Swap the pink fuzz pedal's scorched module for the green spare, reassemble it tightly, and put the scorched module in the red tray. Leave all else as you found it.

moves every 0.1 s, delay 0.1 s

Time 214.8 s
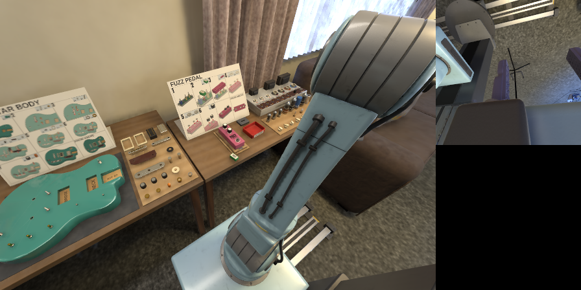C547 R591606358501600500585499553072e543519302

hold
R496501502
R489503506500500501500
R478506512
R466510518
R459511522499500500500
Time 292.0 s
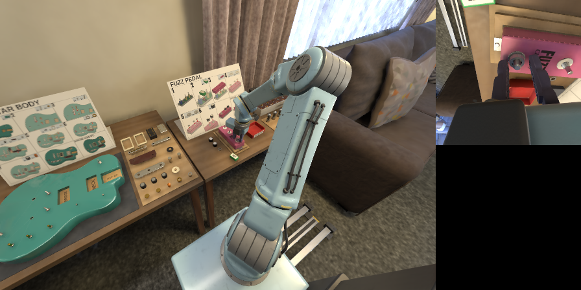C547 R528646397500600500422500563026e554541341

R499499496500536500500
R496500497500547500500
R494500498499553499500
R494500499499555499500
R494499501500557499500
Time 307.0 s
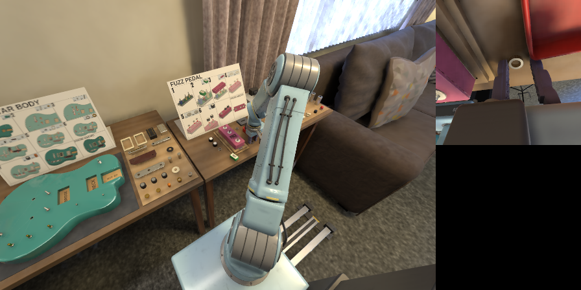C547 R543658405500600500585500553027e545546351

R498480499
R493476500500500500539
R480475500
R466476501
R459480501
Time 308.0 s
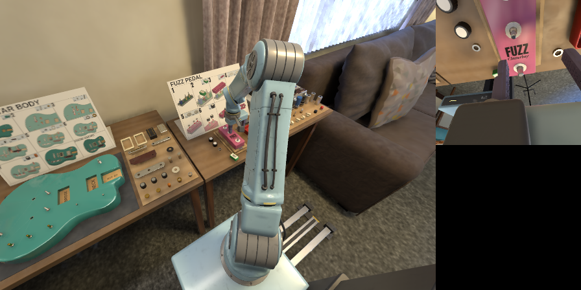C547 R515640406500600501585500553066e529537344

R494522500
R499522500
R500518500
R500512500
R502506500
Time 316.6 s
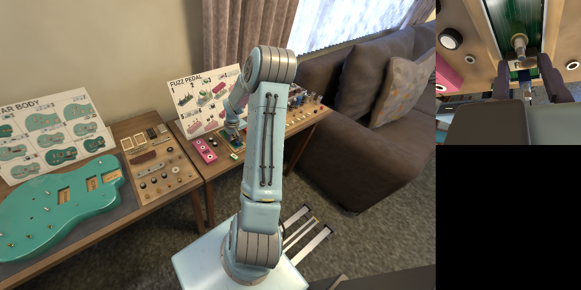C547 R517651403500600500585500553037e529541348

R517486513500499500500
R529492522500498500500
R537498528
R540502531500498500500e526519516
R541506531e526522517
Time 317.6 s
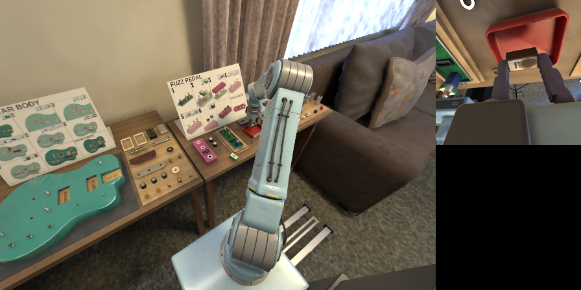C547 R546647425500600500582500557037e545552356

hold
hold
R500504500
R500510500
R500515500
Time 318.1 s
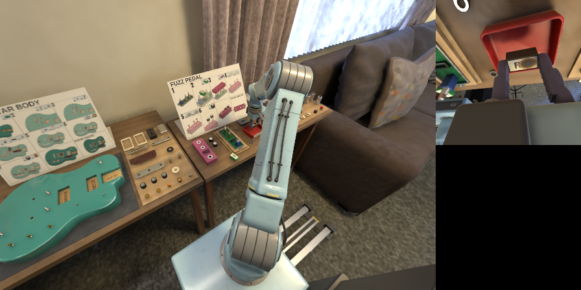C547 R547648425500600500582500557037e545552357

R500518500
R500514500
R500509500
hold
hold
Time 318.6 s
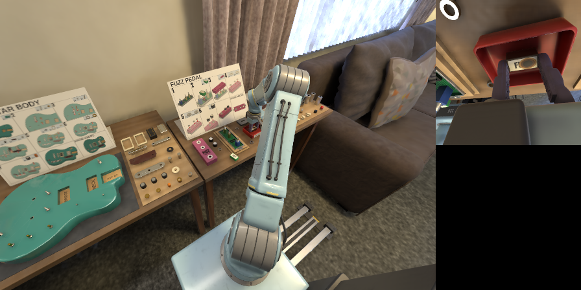C547 R547655425500600500582500557037e546556360

R500502500500500501510
R500502500500500501508
hold
hold
R500498500
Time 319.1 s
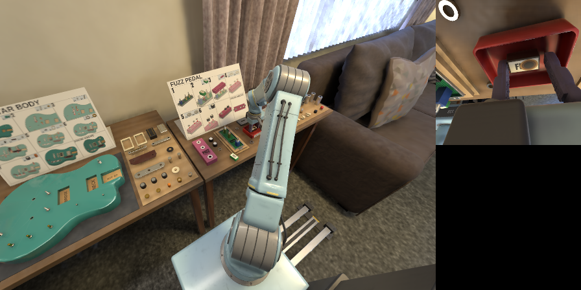C547 R547656425500600500582500557045e546556360

R499492499
R498486498
R497481496500502500500
R495478493500506500500
R487479481500518500500
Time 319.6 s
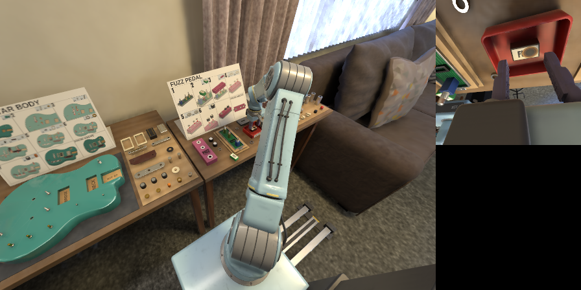C547 R546649424500600500583500555045e545553357

R479484468499531500500
R474488460499537499500
R472491456499541499500
R471494456500542500500
R471497456500542500500
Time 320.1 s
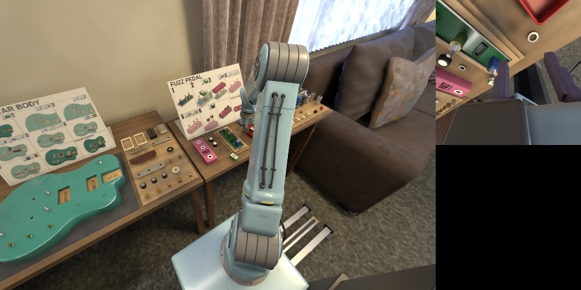C547 R533642405500600500600500494045e533538345

R472500456499541499500
R473503458499540500500
R479508467499531500500
R487514478499520500500
R493517491500510500500
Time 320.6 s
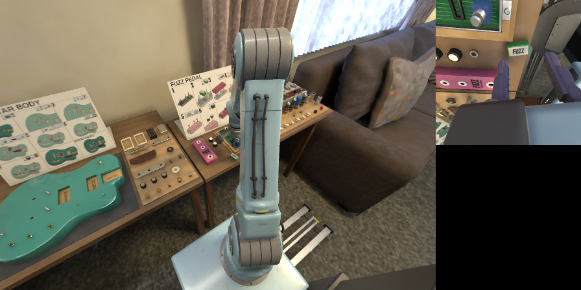C547 R520643385500600500576500435045e519529333

R498516497
R500511500
hold
hold
hold
R498503501
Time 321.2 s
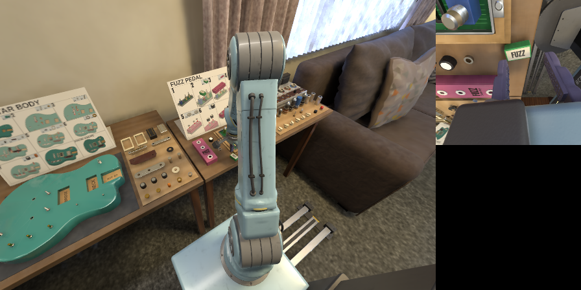C547 R518649383500600501570500429045e517531336

R496508501
R495512502499499500500
R496514501
R497512501
R499509500
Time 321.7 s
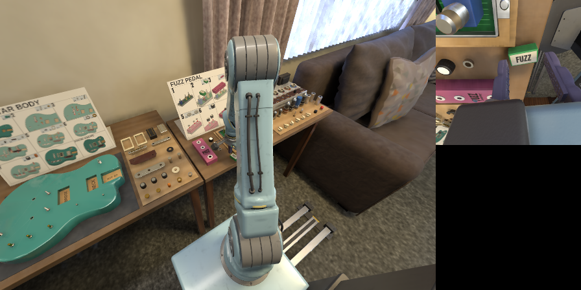C547 R516654383500600500571500429045e516534340

R501504499
R502501497
hold
R501500500
R500500500500500500484
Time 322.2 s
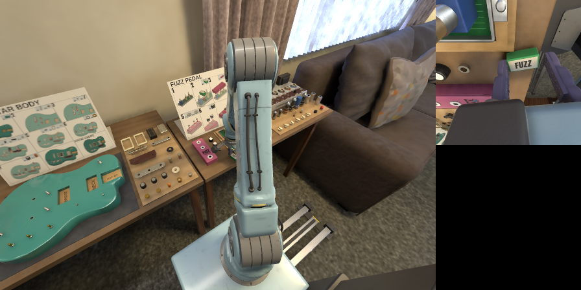C547 R516656383500600500571500429045e516535341

R500500500
hold
hold
hold
hold
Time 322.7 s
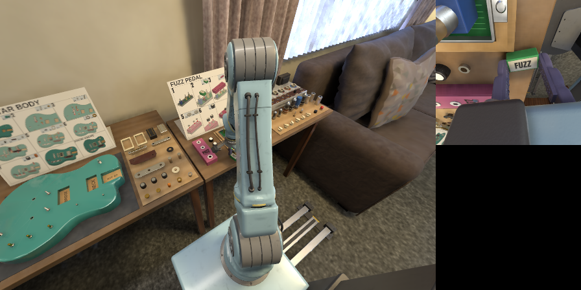C547 R517656383500600500571500429037e516535341

hold
hold
R500492500
R500484501500499500500
R500474504501492500500
R500468509500483500500
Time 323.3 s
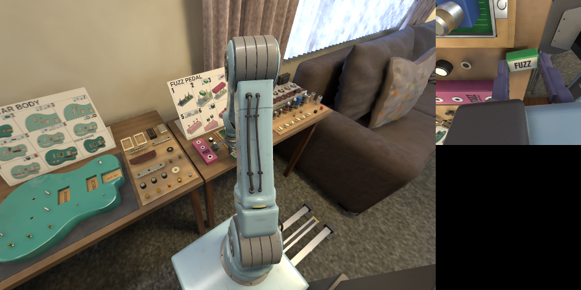C547 R517654383500600500571500430037e517533339

R500470516500469500500
R500476524500456500500e518499499
R501484528500449501500
R501490528500447501500
R500498526500450500500
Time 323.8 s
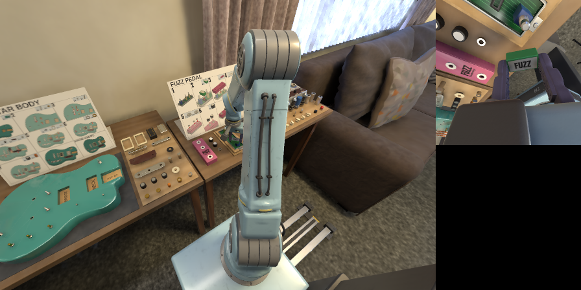C547 R517638393500600500599500488037e524530335

R500504524501455500500
R500514516501470501500
R500522507500487501500
R500524502500495500500
R500520500
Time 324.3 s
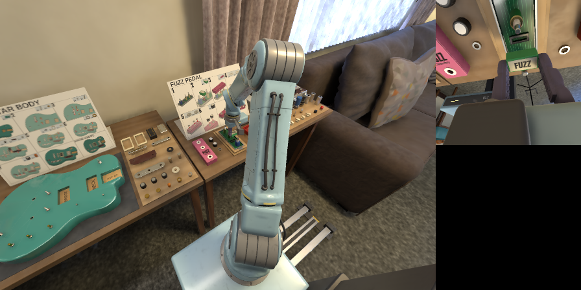C547 R517643403500600500585501553037e530537344

R500512500
hold
hold
hold
R500503499
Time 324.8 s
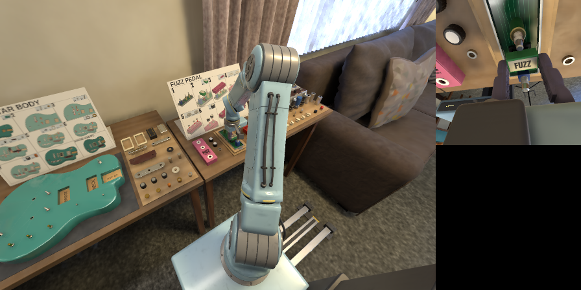C547 R517649403500600500584500554037e530540347

R500505499
R500505500
R500504500
R500504500
R500505499
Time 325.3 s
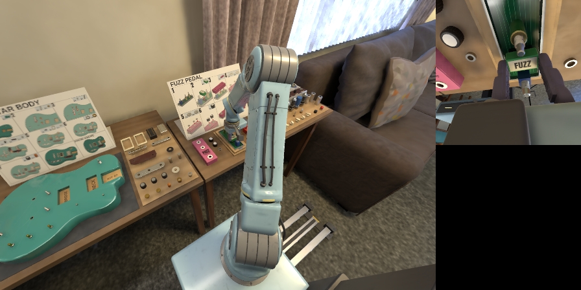C547 R517651403500600500584500554037e530541348

R500505499
R500505499
R500505499
hold
hold
R500507499
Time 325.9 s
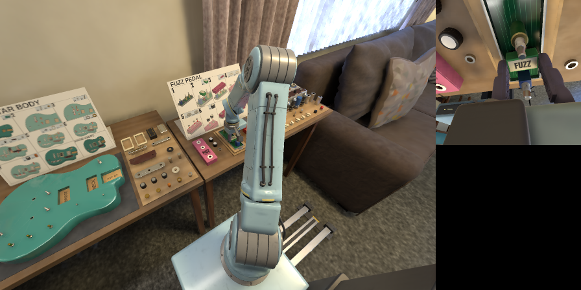C547 R517652404500600501584499554037e529541349

R500510499
hold
hold
R500504499
R500501499
R500499499
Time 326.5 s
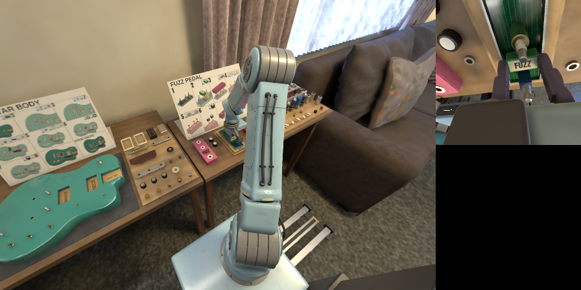C547 R517653403501600501584499554037e529541349

R500498499
hold
hold
R500500500500500500500
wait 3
R500500500500500500510
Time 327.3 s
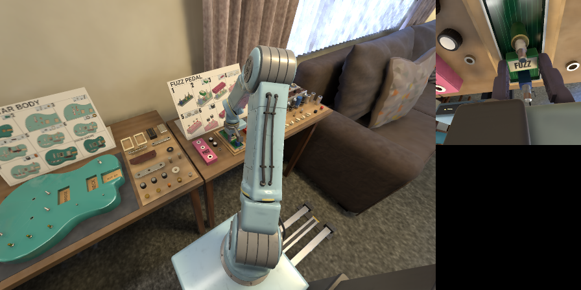C547 R517653403500600500584500554037e529541349

R500500500500500500508
hold
hold
R500497500
R499490499
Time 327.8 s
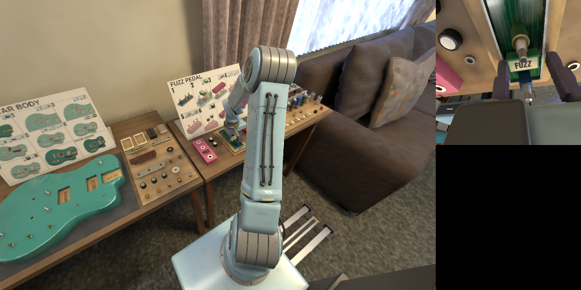C547 R517652403500600500584500554047e529541349

R496484497
R488483493
R478487488500500500521
R466493482
R458498477
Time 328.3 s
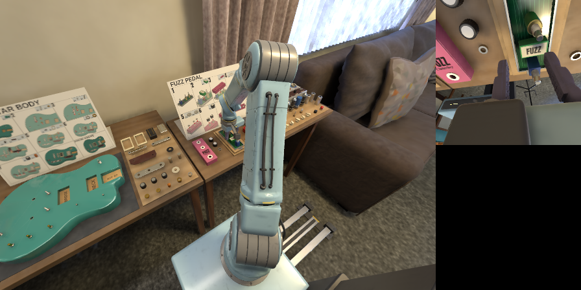C547 R511645400500600501584500554046e526537344

R454501475
R456503476
R455504476
R460505479
R472504485
